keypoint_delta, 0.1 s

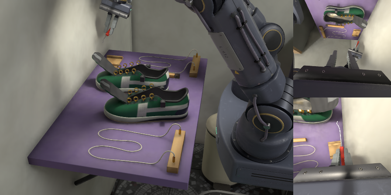R -150 488 1262, -33 94 -10, -93 -31 19, 11. L -72 285 1001, 16 77 62, -97 0 24, 30. Base. Camera 645, 0 54 84, 100 0 0

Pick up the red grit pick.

R501498499491497502511504497 L500500500 B500500500
